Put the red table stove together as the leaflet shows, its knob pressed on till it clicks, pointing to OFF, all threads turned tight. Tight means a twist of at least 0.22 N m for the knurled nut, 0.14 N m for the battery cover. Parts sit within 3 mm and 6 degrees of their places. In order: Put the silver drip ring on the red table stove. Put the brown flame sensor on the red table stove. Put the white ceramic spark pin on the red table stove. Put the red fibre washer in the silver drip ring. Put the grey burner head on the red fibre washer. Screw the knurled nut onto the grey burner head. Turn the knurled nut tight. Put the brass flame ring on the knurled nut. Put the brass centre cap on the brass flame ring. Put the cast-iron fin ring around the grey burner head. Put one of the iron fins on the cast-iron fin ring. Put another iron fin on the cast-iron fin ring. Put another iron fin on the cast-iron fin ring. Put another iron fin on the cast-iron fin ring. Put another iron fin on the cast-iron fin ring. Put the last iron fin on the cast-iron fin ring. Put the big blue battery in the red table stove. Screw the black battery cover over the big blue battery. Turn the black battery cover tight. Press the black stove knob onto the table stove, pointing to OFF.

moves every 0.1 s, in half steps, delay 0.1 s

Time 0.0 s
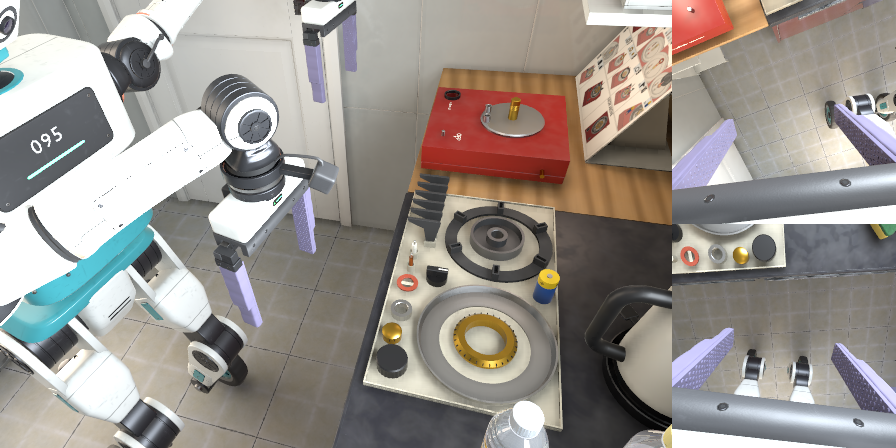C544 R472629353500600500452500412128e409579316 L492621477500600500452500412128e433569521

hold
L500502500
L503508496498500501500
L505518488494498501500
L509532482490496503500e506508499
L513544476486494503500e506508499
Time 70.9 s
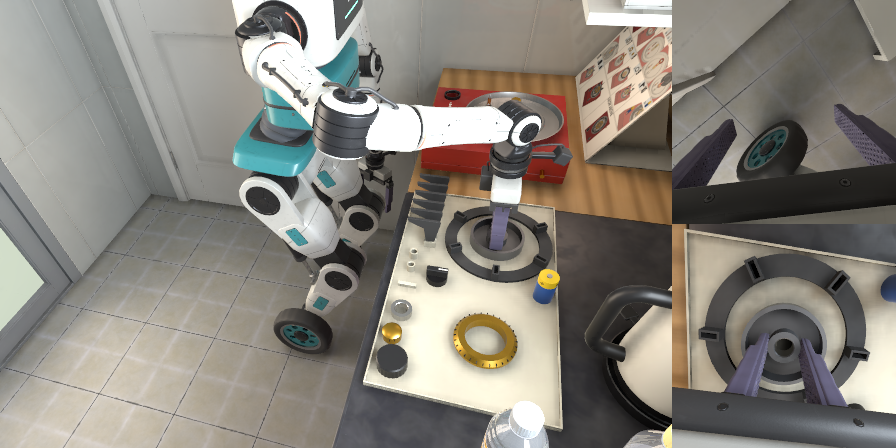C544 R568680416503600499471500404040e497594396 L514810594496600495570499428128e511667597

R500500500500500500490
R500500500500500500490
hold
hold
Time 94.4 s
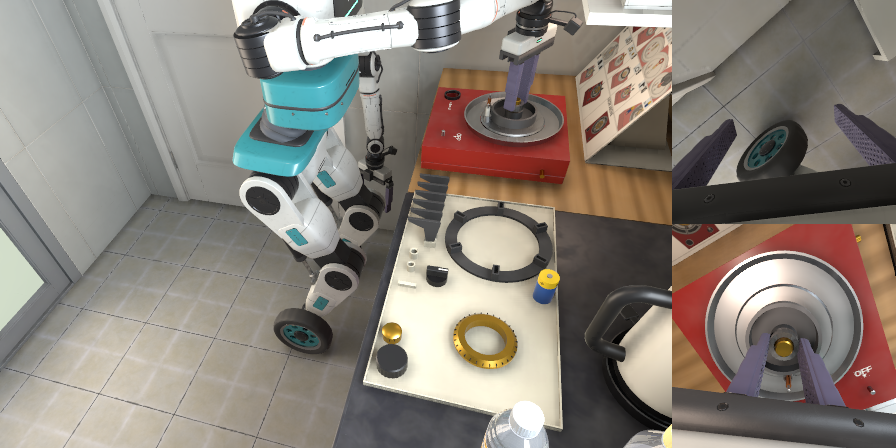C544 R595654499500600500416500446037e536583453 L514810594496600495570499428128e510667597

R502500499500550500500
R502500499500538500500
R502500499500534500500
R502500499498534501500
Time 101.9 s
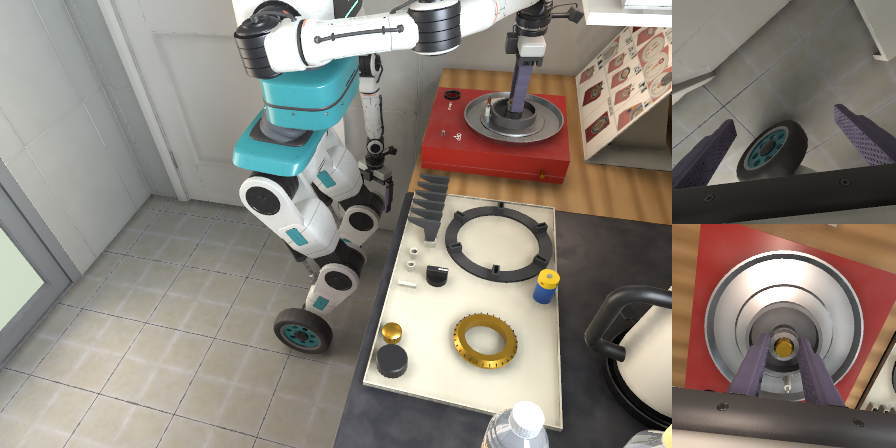C544 R595655499500600500464500407037e537584452 L514810594496600495570499428128e510667597

R500500500500606500500
R500500500500606500500
R500500500500606500500
R502500499500606500500
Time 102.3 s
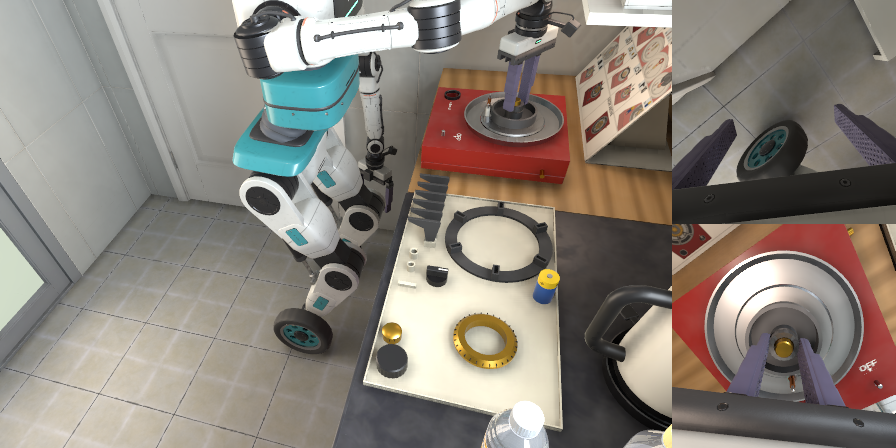C544 R595655499500600500412500453037e536583452 L514810594496600495570499428128e510667597

R502500499500606500500e499486507
R502500499500606500500
R502500499500606500500
R502500499500606500500
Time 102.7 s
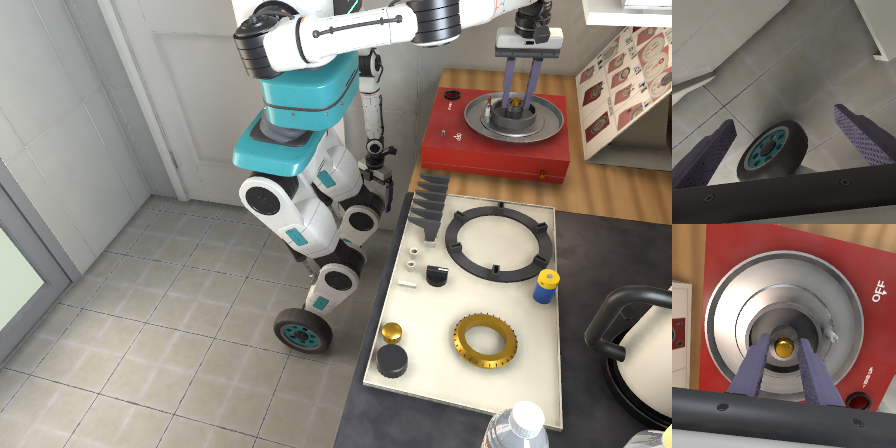C544 R595655499500600500406500533037e536581453 L514810594496600495570499428128e511667597

R502500499500606500500
R502500499500606500500
R502500499500606500500
R502500499500606500500
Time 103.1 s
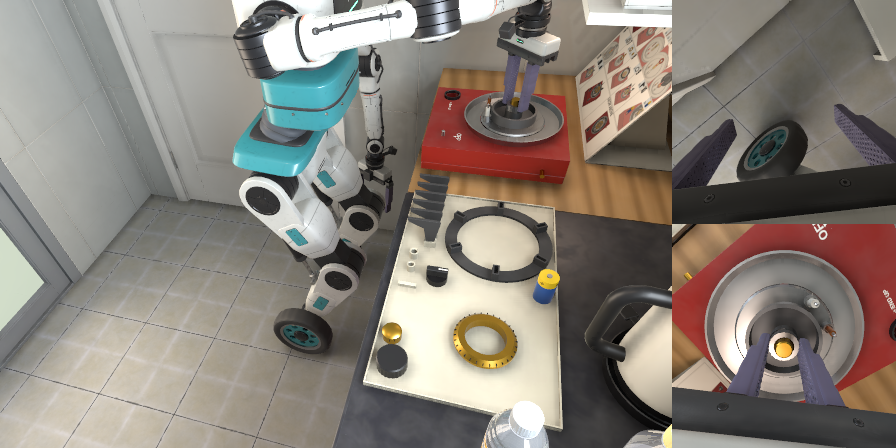C544 R595655499500600500459500591037e536579453 L514810594496600495570499428128e511667597

R502500499500606500500
R502500499500606500500
R502500499500606500500
R502500499500606500500
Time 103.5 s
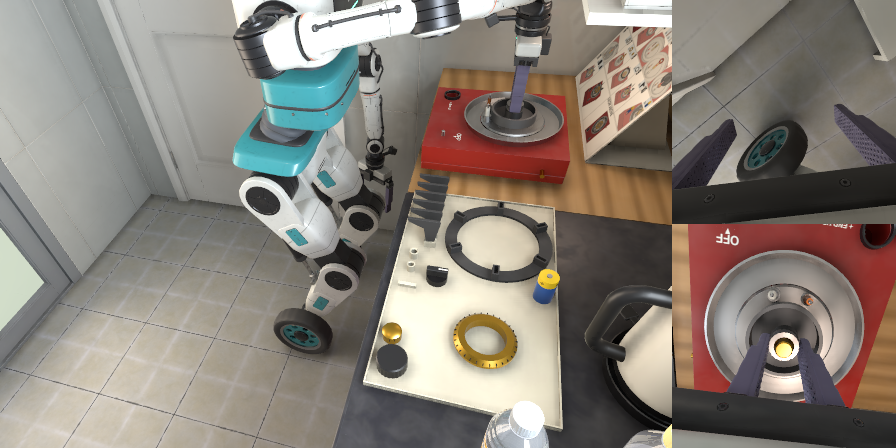C544 R595655499500600500539500592037e536578454 L514810594496600495570499428128e511667597

R502500499500606500500e496484506
R502500499500608500500
R502500499499606498500
R502500499499606498500
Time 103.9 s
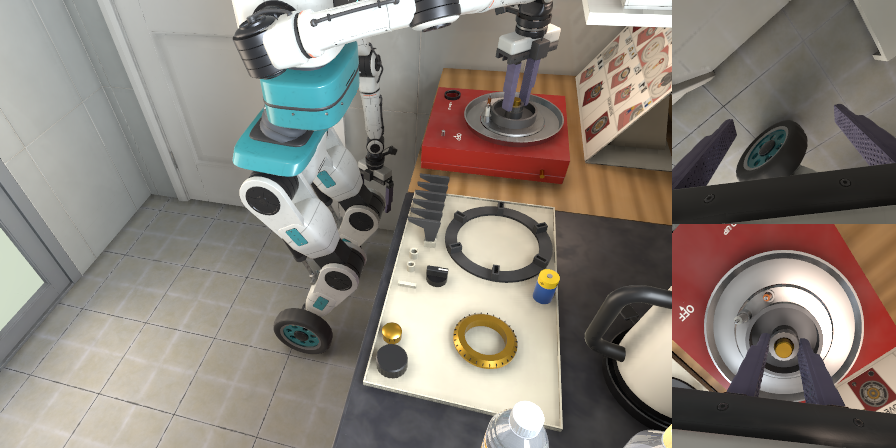C544 R595655499500600500594500534037e535575456 L515810594496600495570499428128e511667597

R501500497500606500500
R501500497500606500500
R501500497500598500510
R501500497500560500509
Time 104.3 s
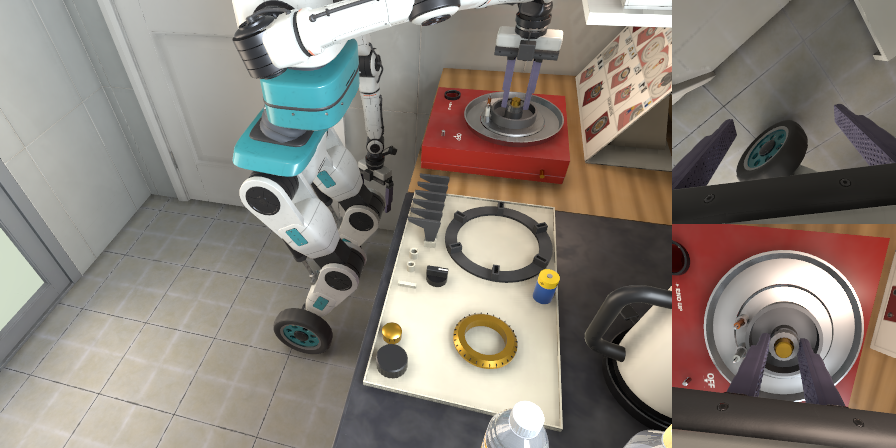C544 R595655499500600501586500448037e535572457 L514810594496600495570499428128e511667597

R501500497498520501500
hold
R499500503500500500500
hold
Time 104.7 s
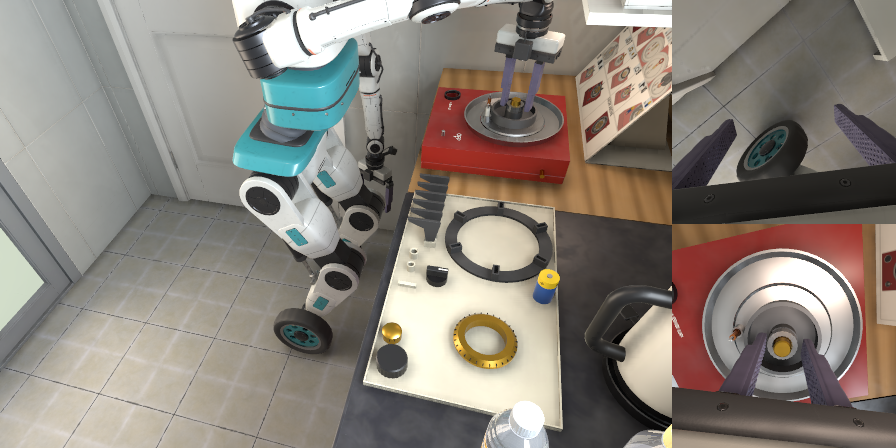C544 R596655499500600500580500441046e535572458 L514810594496600495570499428128e511667597

hold
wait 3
R500500500500458500500
R500500500500416500500
R500500500500402500500
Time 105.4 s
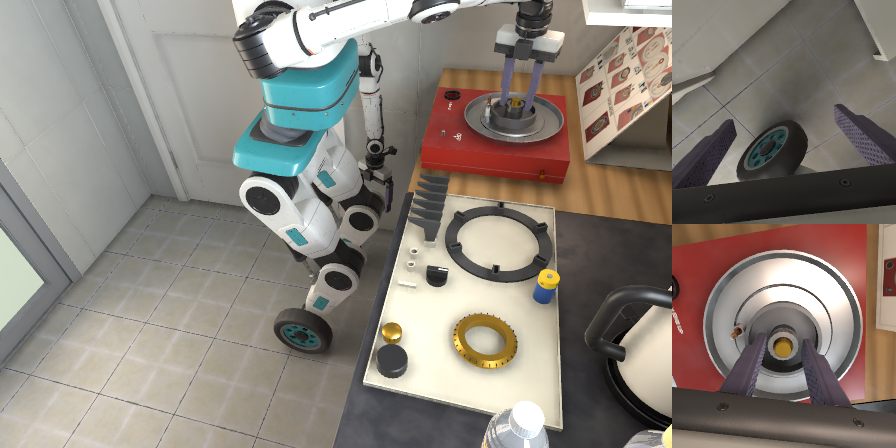C544 R596655499500600500588500452046e535572457 L514810594496600495570499428128e511667597

R499500498500402500500
R500500500500402500500
R500500500500402500500
R500500500500402500500
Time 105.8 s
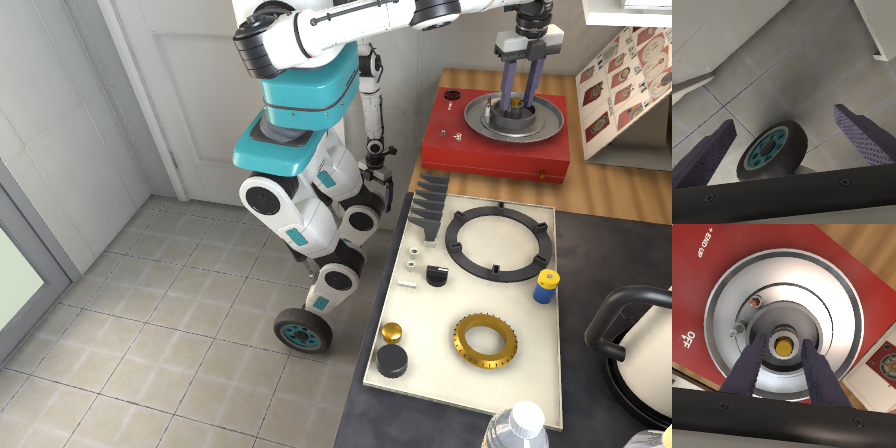C544 R595655499500600500597500525046e535575456 L514810594496600495570499428128e511667597

R500502500500402500500
R500502500500402500500
R500500500500402500500
R500500500500402500500
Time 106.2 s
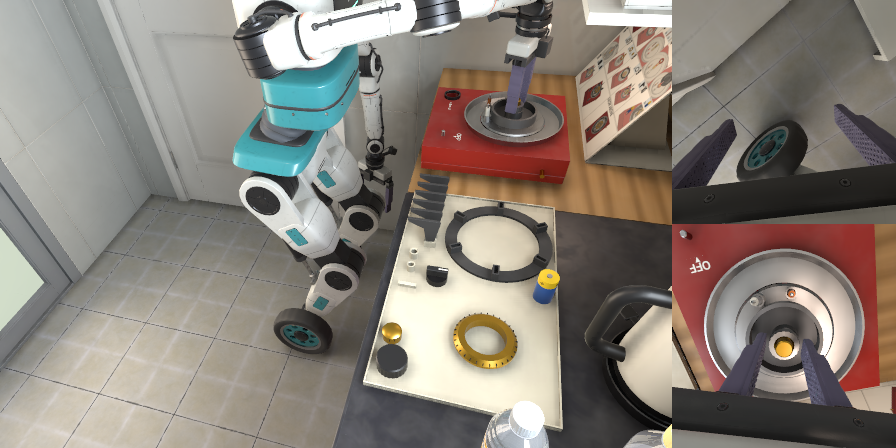C544 R595655499500600500553500585046e536577455 L514810594496600495570499428128e511667597

R500500500500402500500
R500500500500402500500
R500500500500402500500
R500500500500402500500e499500498
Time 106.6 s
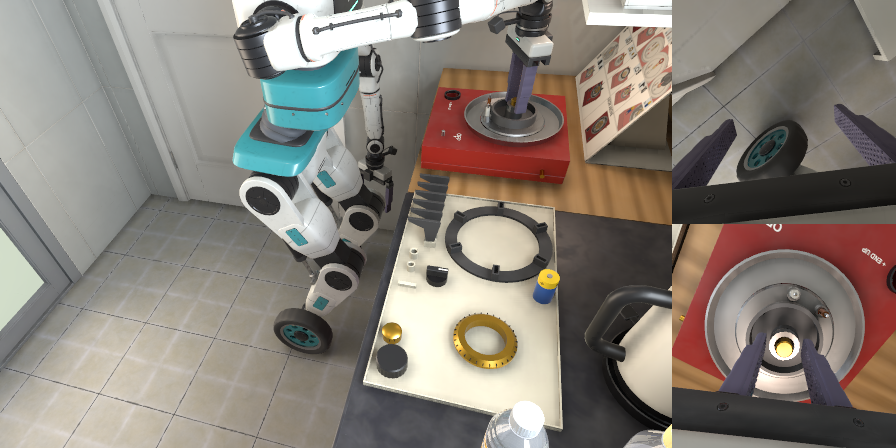C544 R595655499500600500480500598046e536579454 L514810594496600495570499428128e511667597

R500500500500410500500
R500500500500444500500
R500500500
hold
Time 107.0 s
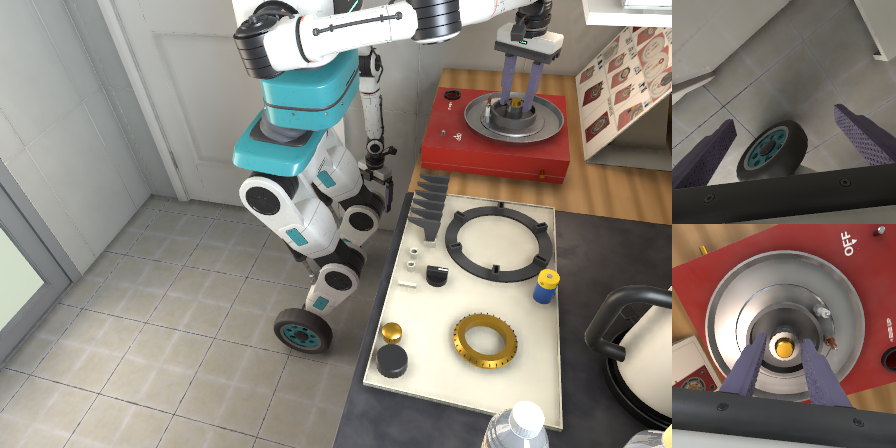C544 R595655499500600500426500567046e536580453 L514810594496600495570499428128e511667597

R501500502500500500460
R500500500500500500460
R500500500500500500460
hold
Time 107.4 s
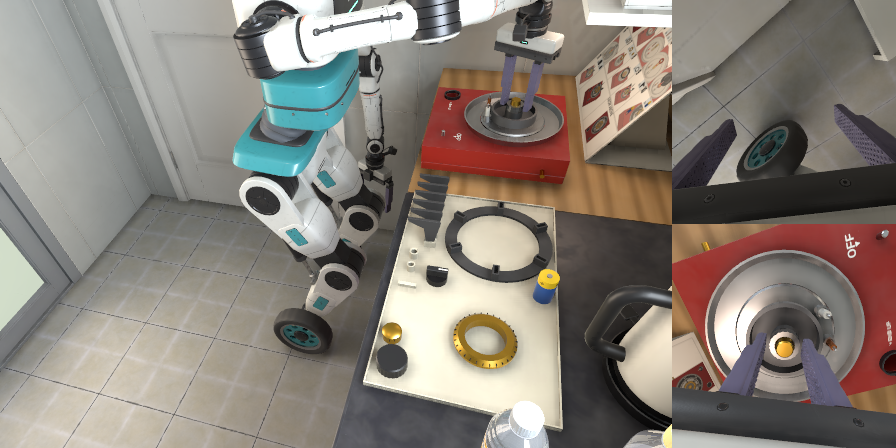C544 R595655499500600500426500567046e536580454 L514810594496600495570499428128e511667597

R500500500500500500460
R502500499500500500490
R502500499500506500490
R502500499500538500490
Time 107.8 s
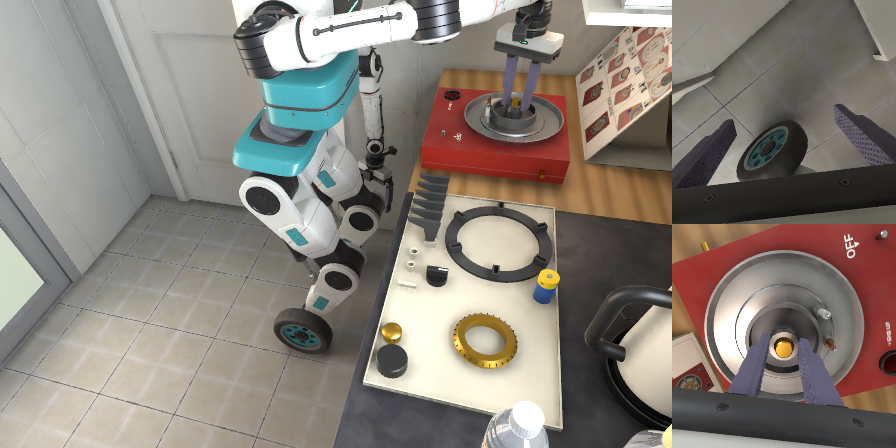C544 R595655499500600500426500567036e536580454 L514810594496600495570499428128e511667597

R502500499500572500500
R502500499500584500500
R502500499500586500500
R502500499500588500500
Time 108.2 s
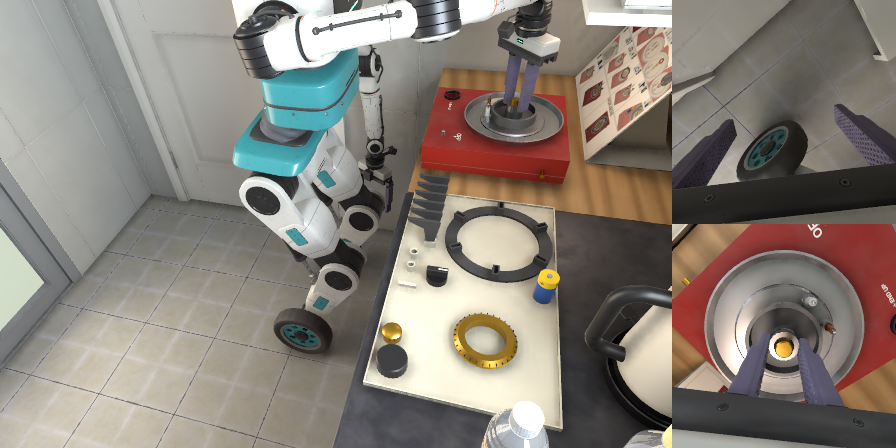C544 R595655499500600500462500593036e536579454 L514810594496600495570499428128e511667597

R502500499500588500500
R502500499500588500500
R502500499500588500500
R502500499500588500500
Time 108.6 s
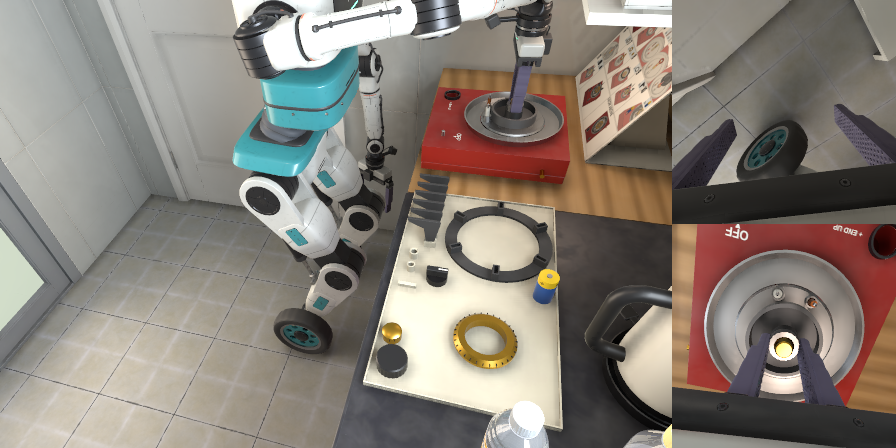C544 R595655499500600500528500596036e536578454 L514810594496600495570499428128e511667597

R502500499499584498500
R502500499499572498500
R502500499500558500500
R502500499500550500500e498488505
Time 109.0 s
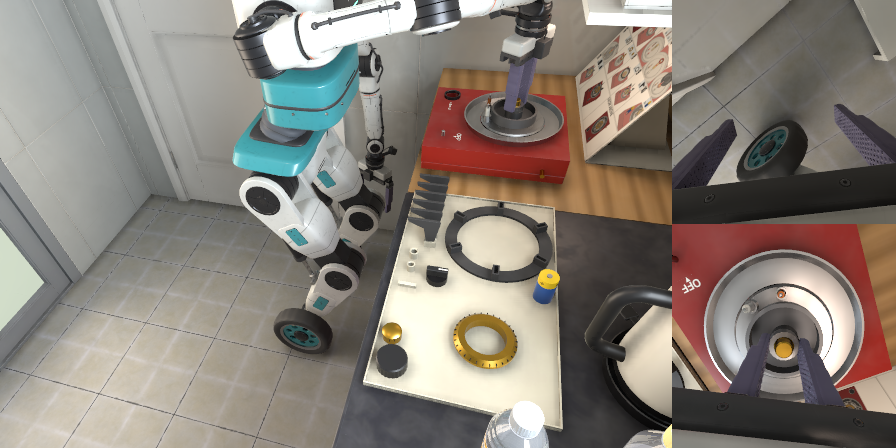C544 R595655499500600500579500562036e536577455 L514810594496600495570499428128e511667597

R502500499500550500500
R500500500500552500500
R500500500500554500500
R500500500500554500500
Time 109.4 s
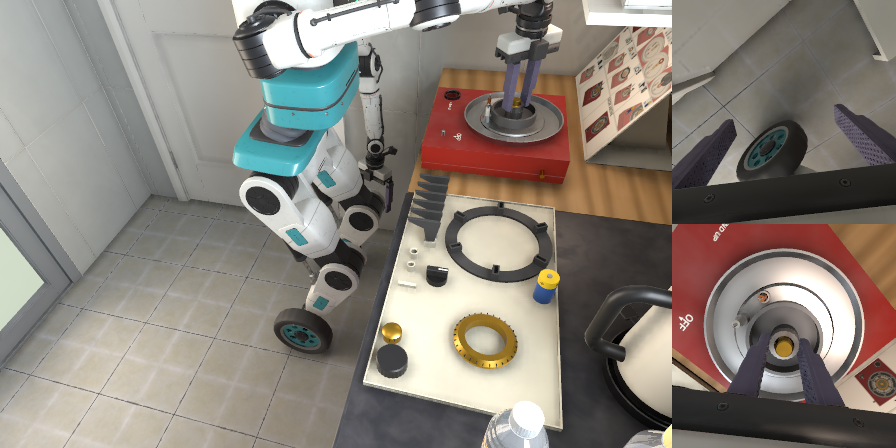C544 R595655499500600500596500529037e535575456 L515810594496600495570499428128e510667596

R501500502500550500500
R501500502500530500500
hold
R502500499500502500500
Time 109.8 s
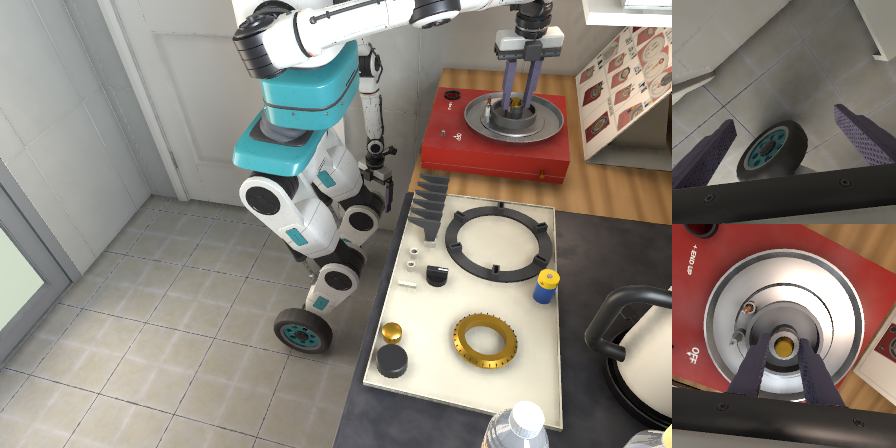C544 R595655499500600500600500497037e535574456 L514810594496600495570499428128e510667596

hold
hold
R502500499500522500500
R502500499500542500500
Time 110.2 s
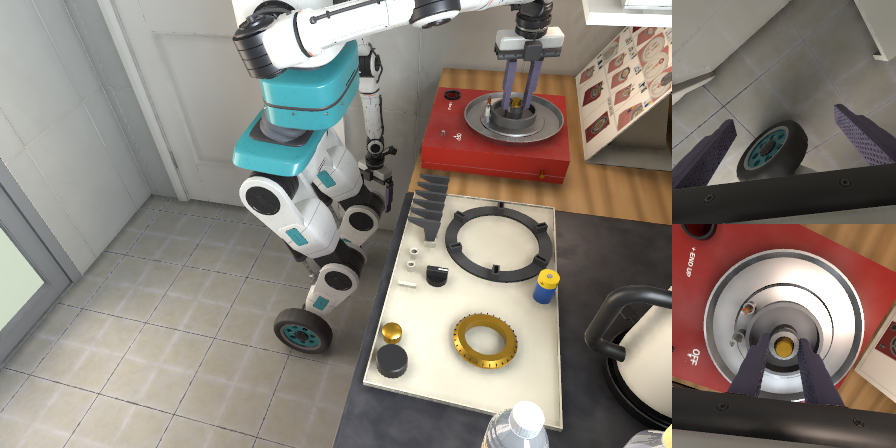C544 R595655499500600500599500490037e535574456 L514810594496600495570499428128e510667596

R501500502500550500500
R503500501500550500500
R502500499500532500500
R502500499499514498500
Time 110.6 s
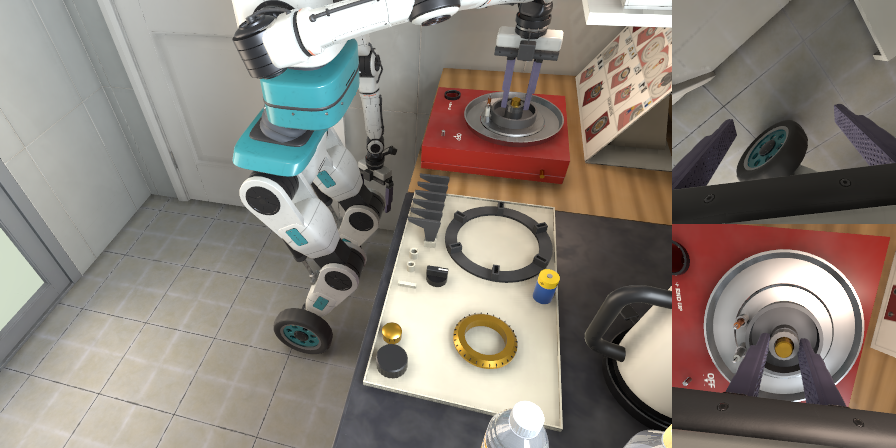C544 R595655499500600500592501462038e535573457 L514810594496600495570499428128e510667596

hold
hold
R502500499500524500500
R502500499500542500510
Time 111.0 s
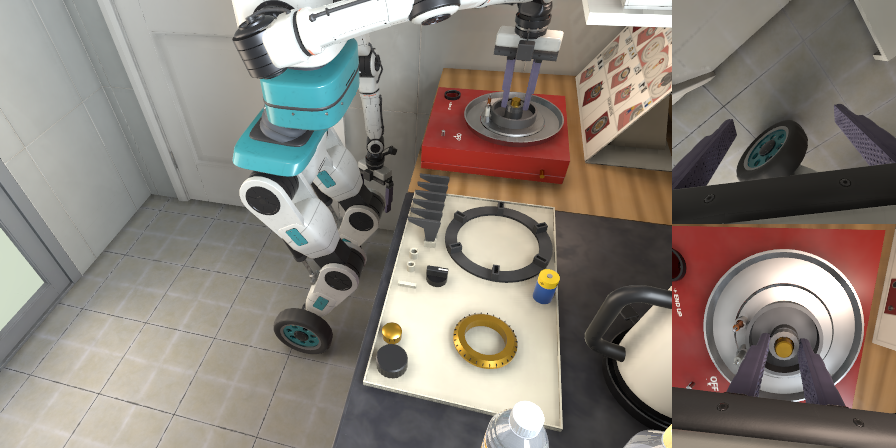C544 R595655499500600500590500457037e535572457 L514810594496600495570499428128e510667596

R502500499500532500509
R502500499
hold
hold
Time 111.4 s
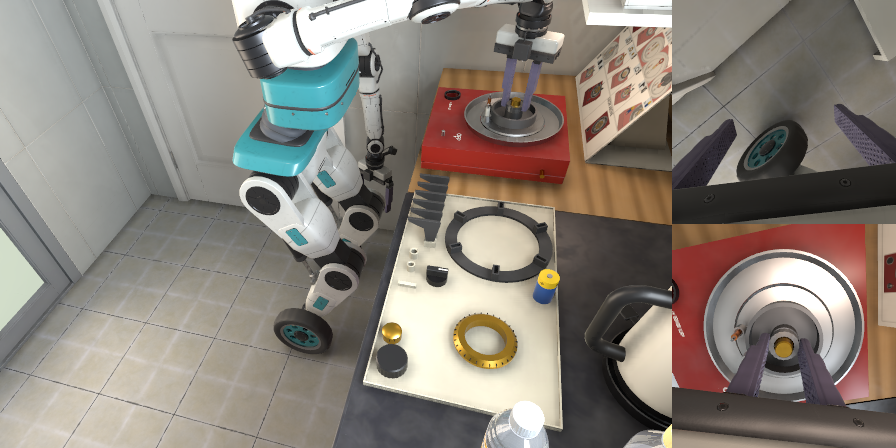C544 R596655499500600500581500441047e535572457 L514810594496600495570499428128e510667596

hold
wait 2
R500500500500462500500
R500500500500424500500
R500500500500414500500
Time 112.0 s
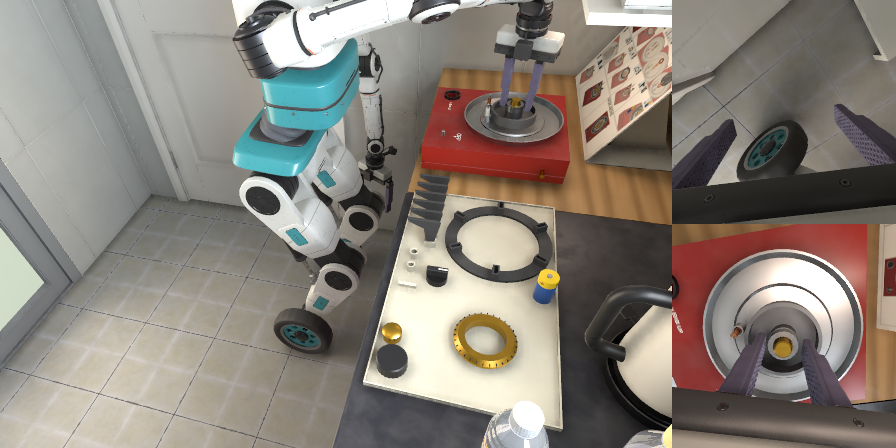C544 R595655499500600500587500451046e535572457 L514810594496600495570499428128e510667596

R500500500500414500500
R500500500500412500500
R500500500500412500500
R500500500500414500500
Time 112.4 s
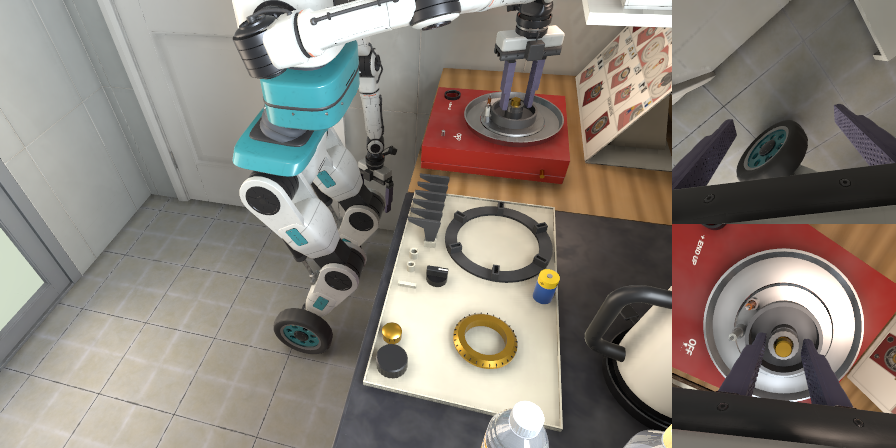C544 R595655499500600500599500516046e535575456 L514810594496600495570499428128e510667596

R500502500500420500500
R500500500500450500500
R500500500
R500500500500498500500
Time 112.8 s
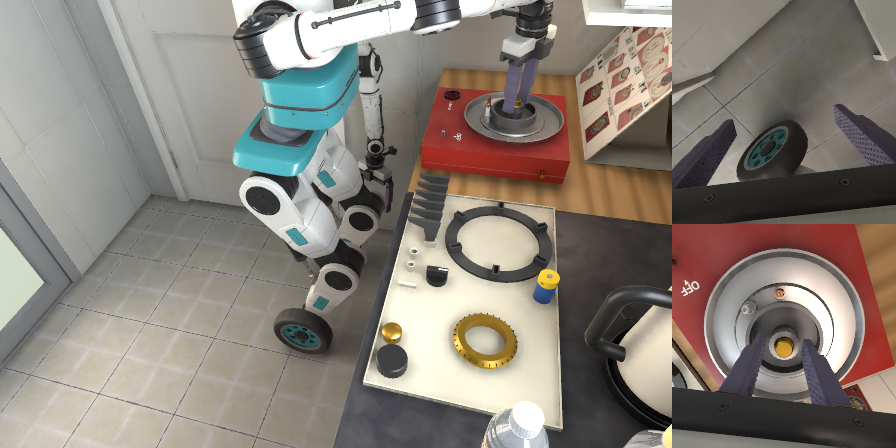C544 R595655499499600500575501566046e536577455 L514810594496600495570499428128e510667596

R500500500500500500460
R500500500500500500460
R500500500500500500460
hold
hold
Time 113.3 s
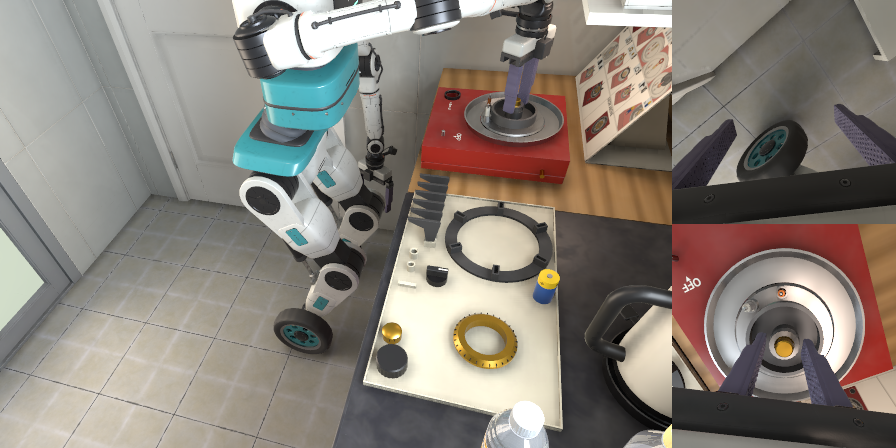C544 R595655499500600500575500566038e536577455 L514810594496600495570499428128e510667596

R500500500500500500490
R500500500500504500490
R500500500500522500490
R500500500500542500500
R500500500500550500500
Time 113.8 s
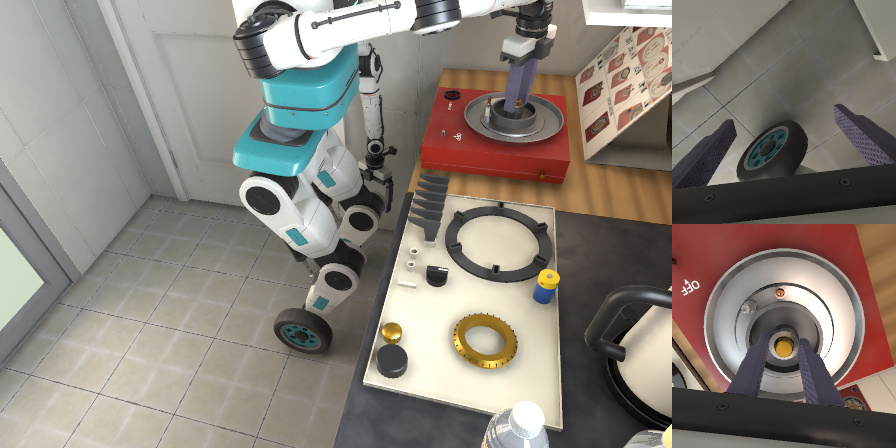C544 R595655499500600500579500561038e536577455 L514810594496600495570499428128e510667596

R500500500500548500500
R501500502500530500500
hold
hold
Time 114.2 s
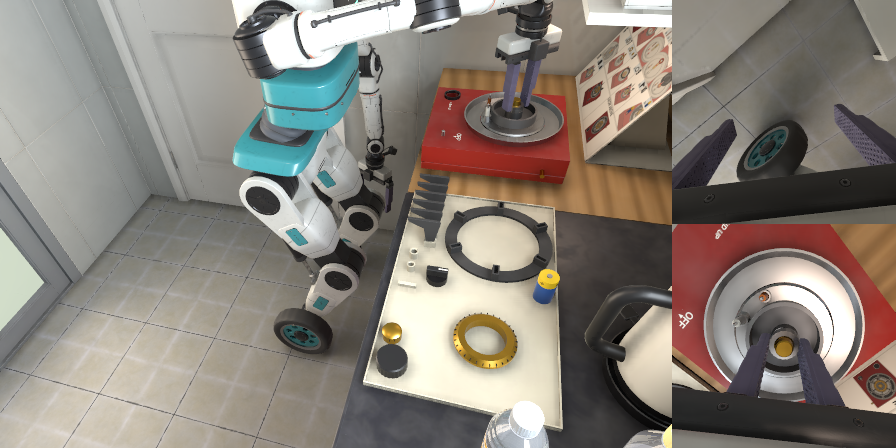C544 R595655499500600500594500535037e536576455 L514810594496600495570499428128e510667596

R500498500500504500510
R500498500500504500512
hold
hold
hold
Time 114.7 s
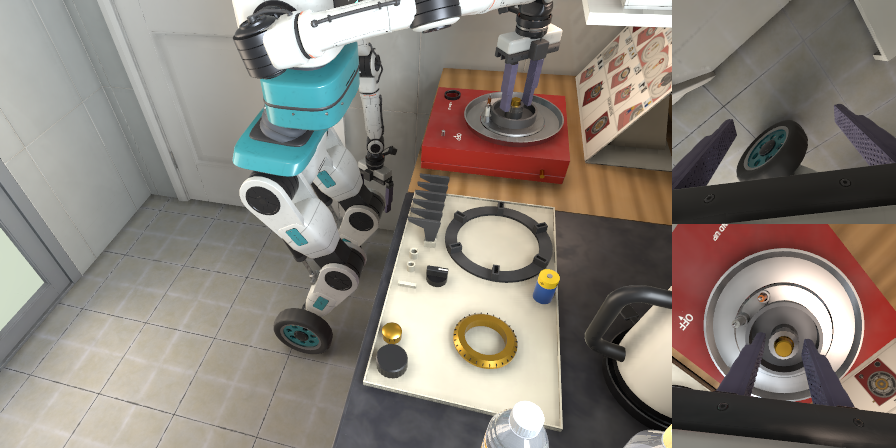C544 R595655499500600500594500534048e536575455 L514810594496600495570499428128e510667596

hold
hold
R500476500
R498452496
R495454485500496500500
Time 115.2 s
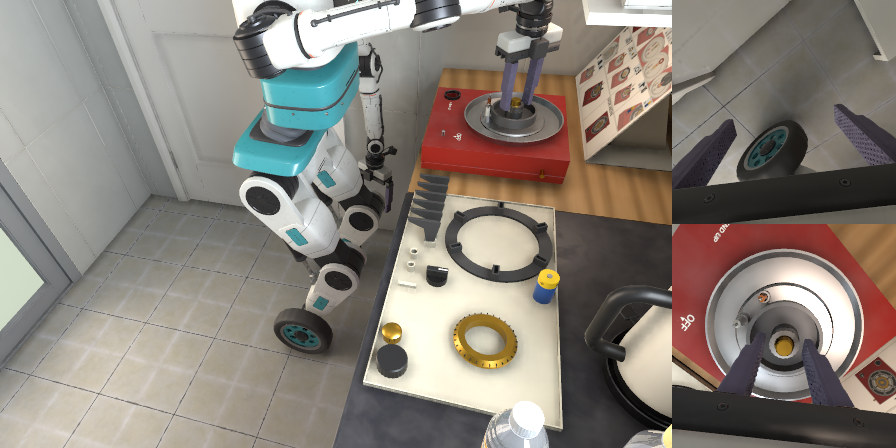C544 R595653499500600500594500533048e535575455 L514810594496600495570499428128e510667596

R488472466500492500540
R481490438500488500540
R472504416500484500540e473480422
R469514404500482500540
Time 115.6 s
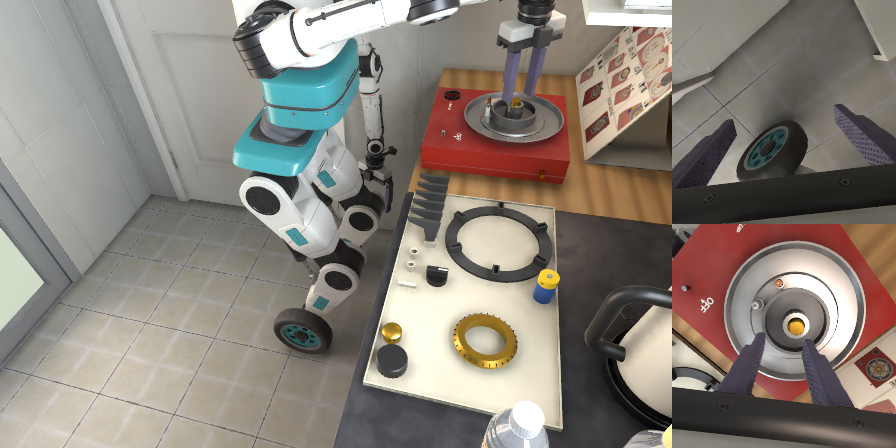C544 R593646491500600500592500539048e532569447 L514810594496600495570499428128e510667596

R466516403500482500540
R466518403498482501534
R468520402498482501500
R468520402498482501500
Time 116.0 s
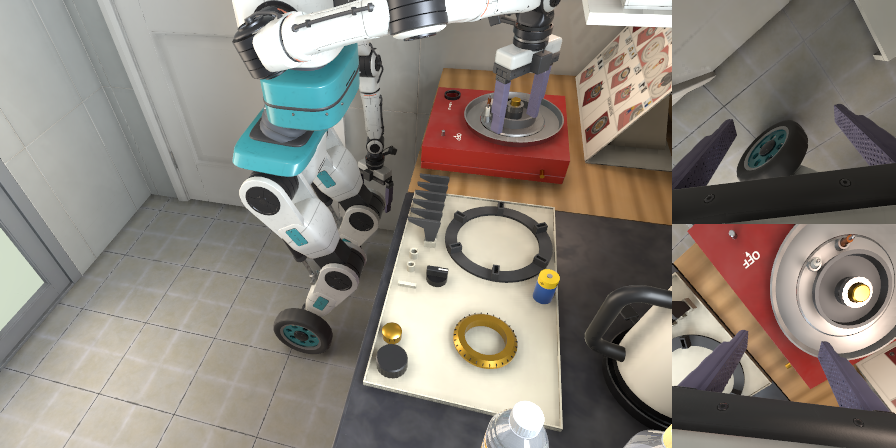C544 R585650467501600499585499553113e522568424 L514810594496600495570499428128e511667597

R468518402498482501500
R468518402498482501500
R468520402500482500500
R468520402500480500500
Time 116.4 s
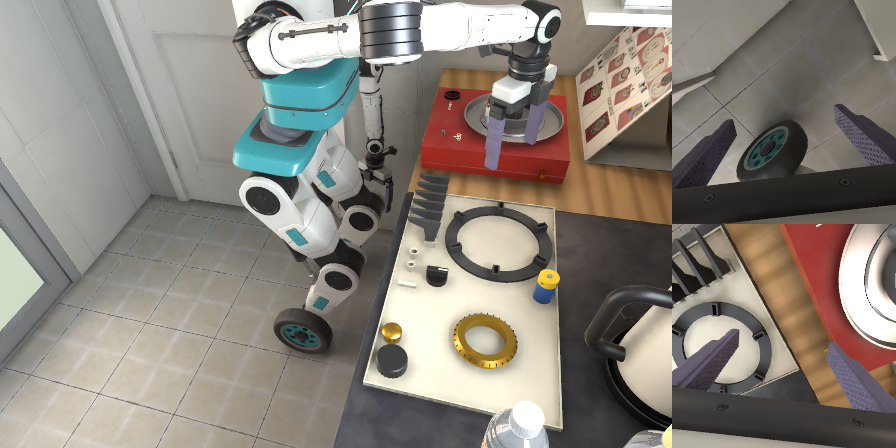C544 R578654445501600499577500564114e510571409 L514810594496600495570499428128e511667597

R468520402498480501500e450510456
R466520403498482501500
R469518404498482501500
R468518402498482501500
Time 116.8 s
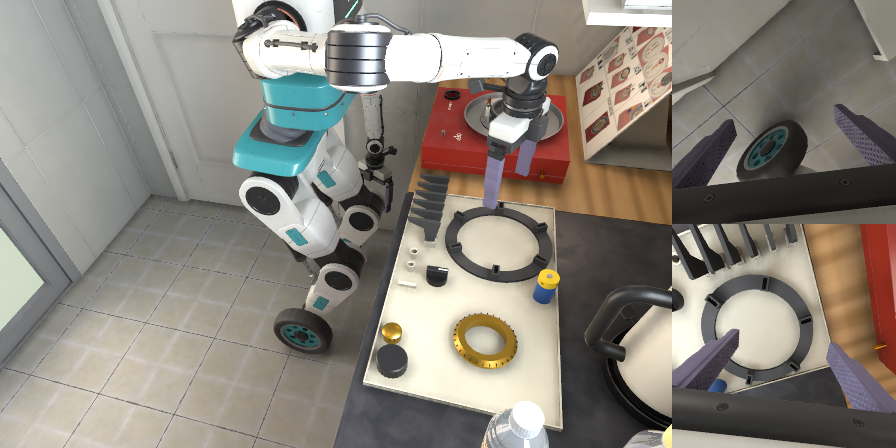C544 R570659423502600499566499575114e499574399 L514810594496600495570499428128e511667597

R468518402498482501500
R466520403500482500500
R468520402499482498500
R468520402497482499500e463514483
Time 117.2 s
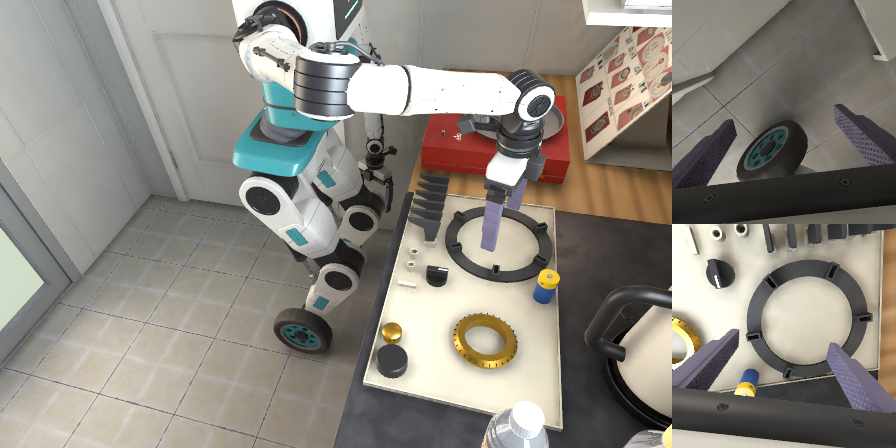C544 R563663401502600499555500584114e488579393 L514810594496600495570499428128e511667597

R469518404498482501500e469512486
R471518403500482500500e472516489
R468520402499482498500e478516491
R469520404497480499500
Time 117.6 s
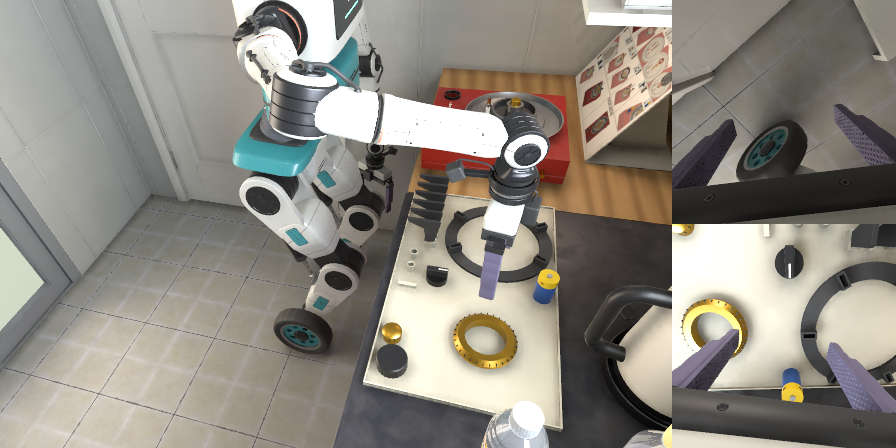C544 R557667382502600499544499590114e483582391 L515810594496600495569499428128e511667597

R471516408497482499500
R475514425500486500500
R481510447500490500500
R490506471497494499500
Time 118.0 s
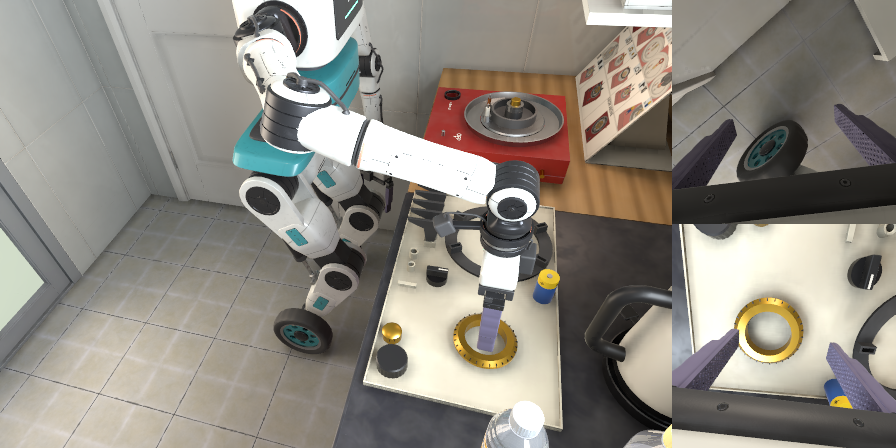C544 R550671361503600500531499595114e481586390 L514810594496600495570499428128e511667597

hold
hold
hold
R502520499
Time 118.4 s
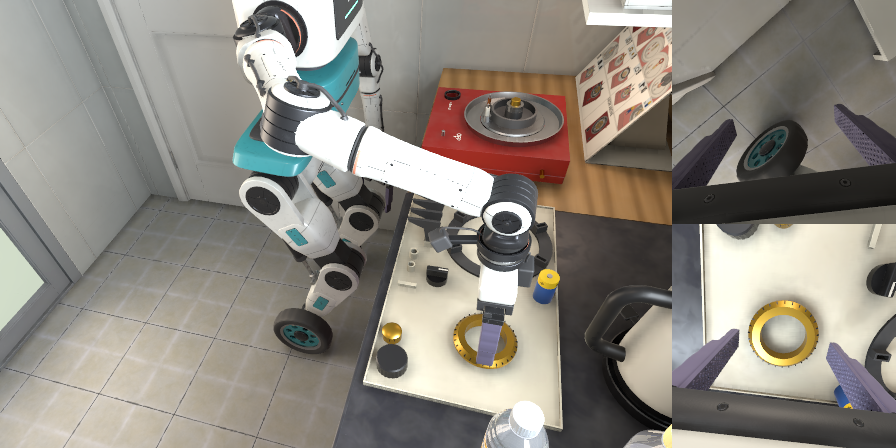C544 R549671359504600499529500596114e480587389 L514810594496600495570499428128e511667597

R501538497
R502540499
R503532501
R502518499
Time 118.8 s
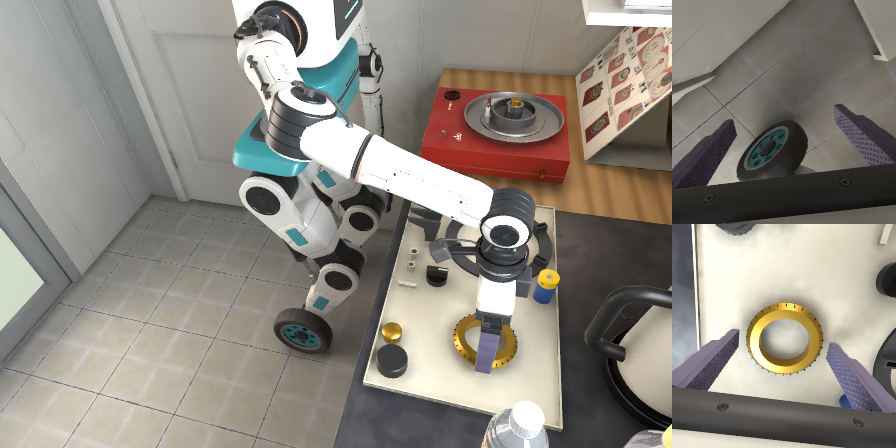C544 R549679358503600499529500596114e482590390 L514810594496600495570499428128e511667597

R500506500
hold
R500500500500500500460
R499500498500500500460
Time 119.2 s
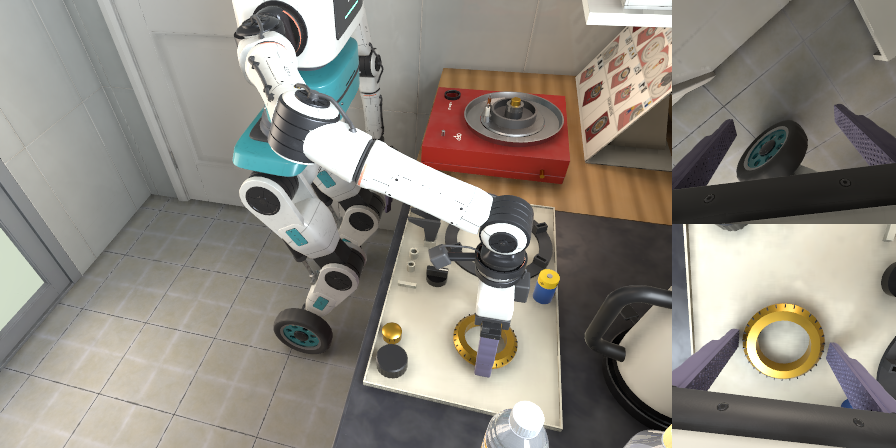C544 R550680358503600499529500596114e483590390 L514810594496600495570499428128e511667597

R500500500500500500460
R500500500500500500460
R500500500500500500490
R500500500500500500490
R500500500500500500490
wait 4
R506482517
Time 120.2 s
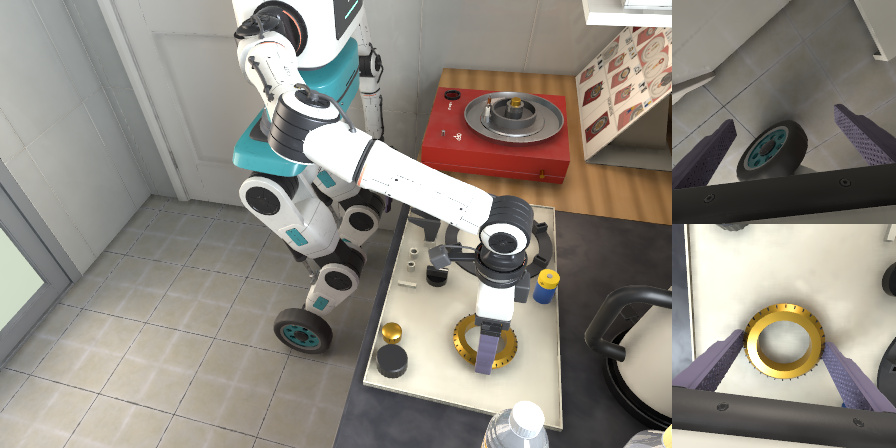C544 R550680358503600499529500596103e483590390 L514810594496600495570499428128e511667597

R512464539
R523458565
R528462584
R530466594e510474506
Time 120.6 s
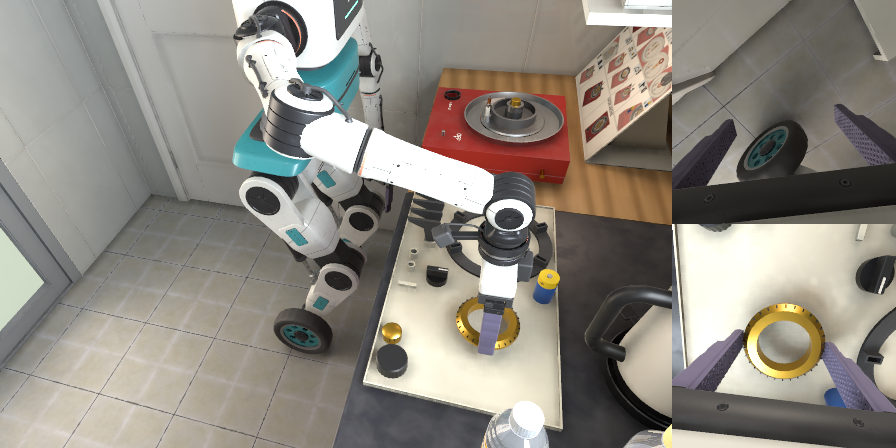C544 R553674369504600498529501596103e481586390 L514810594496600495570499428128e511667597

R532470598e518474509
R532474598e525480510
R531476596e529482510
R532474598e534480515
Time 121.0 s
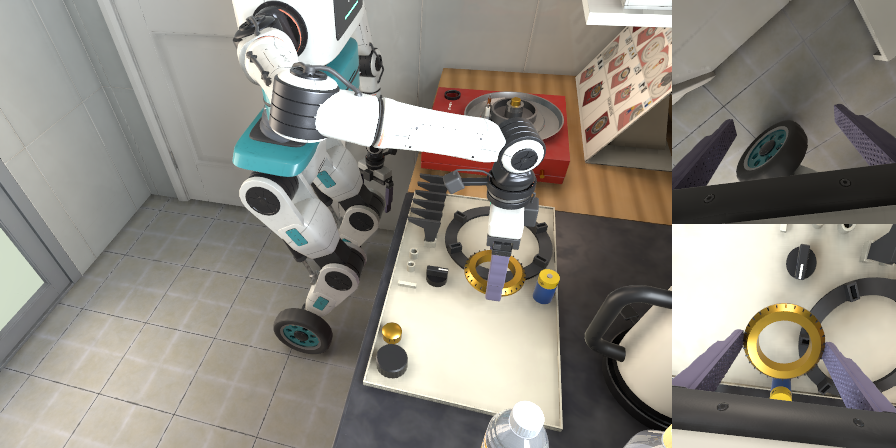C544 R559668388503600498529501596103e484582391 L514810594496600495570499428128e511667597

R532474598e538480519
R532474598e542480522
R531474596e546480526
R531474596
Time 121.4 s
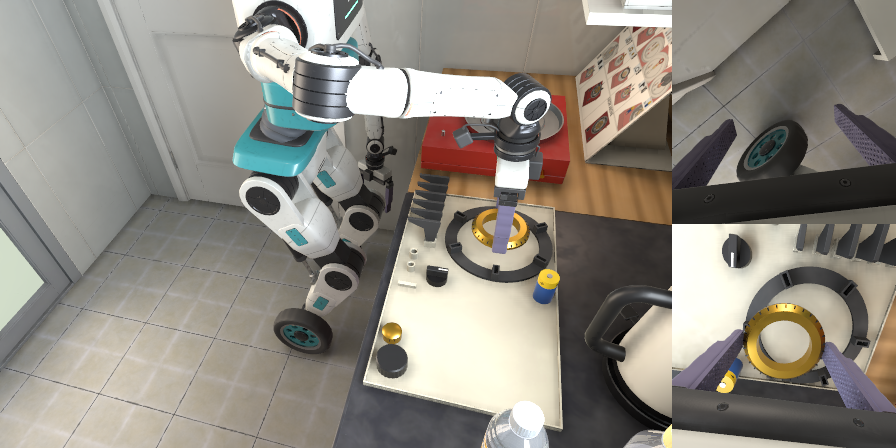C544 R566663410503600498529500596103e493577395 L515810594496600495570499428128e511667597

R532474598
R532474598
R531474596
R531474596
